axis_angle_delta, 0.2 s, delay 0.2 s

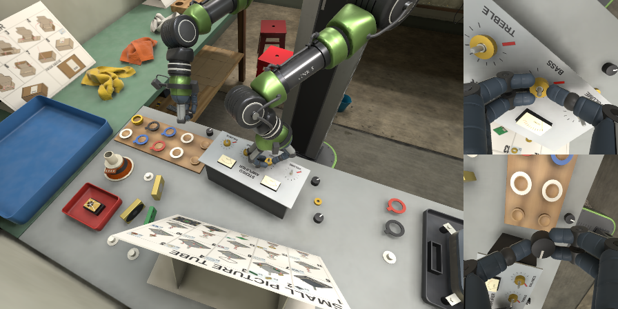R 484 -229 165, 0 0 -100, -90 -43 0, 17, tips 0 -17 129, 12 17 130, -12 17 130. L 481 49 120, 0 -1 -100, -57 82 -1, 12, tips 0 15 129, 12 -15 131, -12 -13 130. Base. Camera 852 185 703, -48 -34 -81, -54 84 -4

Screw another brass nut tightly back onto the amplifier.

right position: -0.1 0.0 0.0; gripper: 0.2; thumb: 0.0 0.9 -0.4; index: 0.0 -1.2 -0.8; middle: 0.0 -1.1 -0.7
left position: 0.0 -0.2 0.0; rotation: 0.01 -0.01 -1.00 59.8; gripper: 0.0; thumb: 0.0 -0.7 -0.3; index: 0.0 0.6 -0.3; middle: 0.0 0.4 -0.2
base: 0.0 0.0 0.0
